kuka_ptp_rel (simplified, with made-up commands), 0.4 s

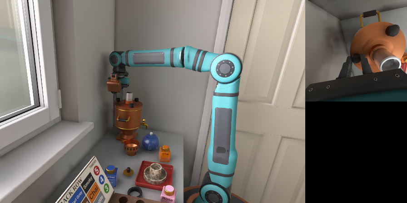R joints -9 1 96 0 83 -111, 666 93 244, 0 0 -100, -87 -49 0, 25. Camera -66 806 558, 54 -79 -30, -81 -58 8

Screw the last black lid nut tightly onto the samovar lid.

PTP_REL {A1 0.01, A2 0.05, A3 0.08, A4 0.02, A5 -0.15, A6 23.54}
GRIP(39.6)
